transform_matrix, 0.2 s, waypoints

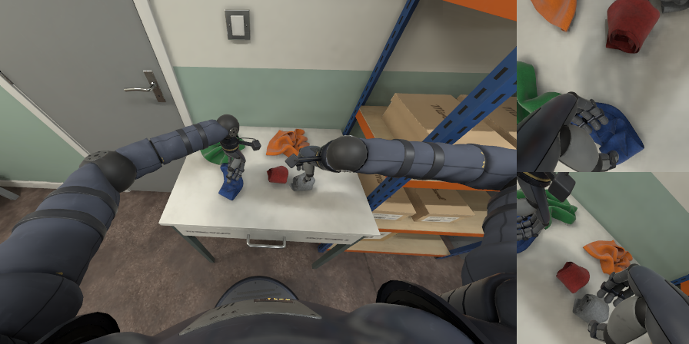R 453 -181 962, 0 0 -100, 100 5 0, 35, tips 15 22 124, 21 72 125, 4 71 125, -13 72 122, -27 74 109. L 529 57 857, -52 34 -79, -66 43 62, 41, tips 15 -19 124, 21 -74 125, 4 -74 125, -12 -75 122, -28 -77 109. Base. Head -5 52. Camera 125 -7 1407, 61 -5 -79, -9 -100 0
right matrix: -0.050 0.999 0.003 0.453 0.999 0.050 0.003 -0.181 0.003 0.003 -1.000 0.962; gripper: 0.035; thumb: 0.015 0.022 0.124; index: 0.021 0.072 0.125; middle: 0.004 0.071 0.125; ring: -0.013 0.072 0.122; little: -0.027 0.074 0.109
left matrix: -0.546 -0.661 -0.515 0.529 -0.838 0.429 0.337 0.057 -0.002 0.616 -0.788 0.857; gripper: 0.041; thumb: 0.015 -0.019 0.124; index: 0.021 -0.074 0.125; middle: 0.004 -0.074 0.125; ring: -0.012 -0.075 0.122; little: -0.028 -0.077 0.109
base: 0.000 0.000 0.000
head: -0.088 0.907

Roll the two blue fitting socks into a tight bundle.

right matrix: -0.050 0.999 0.003 0.453 0.999 0.050 0.002 -0.181 0.002 0.003 -1.000 0.963; index: 0.021 0.072 0.126; middle: 0.004 0.072 0.125; ring: -0.013 0.071 0.121; little: -0.028 0.074 0.109
left matrix: -0.546 -0.748 -0.378 0.527 -0.838 0.486 0.249 0.059 -0.002 0.452 -0.892 0.874; ring: -0.012 -0.074 0.122
base: 0.000 0.000 0.001
head: -0.086 0.907
